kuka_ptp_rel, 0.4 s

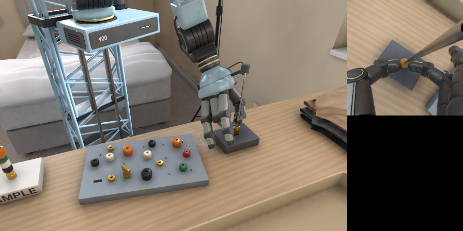R joints 19 42 23 131 29 -32 49, 698 -4 62, 60 -6 -80, 4 -99 10, 11, tips 0 -19 158, 30 95 176, 0 16 160, -30 95 176. Torso joints 511. Camera 929 -522 466, -56 61 -56, 75 66 -2

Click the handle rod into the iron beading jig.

PTP_REL {A1 -0.17, A2 0.59, A3 -0.05, A4 -0.47, A5 0.48, A6 0.74, A7 0.07}
GRIP(0.0)
